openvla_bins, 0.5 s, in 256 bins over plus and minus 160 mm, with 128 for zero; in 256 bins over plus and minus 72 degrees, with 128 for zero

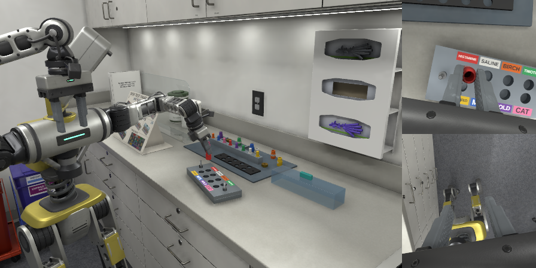R -307 -23 770, 4 95 31, -63 26 -73, 47. L 30 70 1362, 39 82 42, 38 27 -88, 18. Base. Camera 610, -4 -95 -31

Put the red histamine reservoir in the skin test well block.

128 128 128 128 128 128 108 127 146 134 128 128 128 1 128 128 128
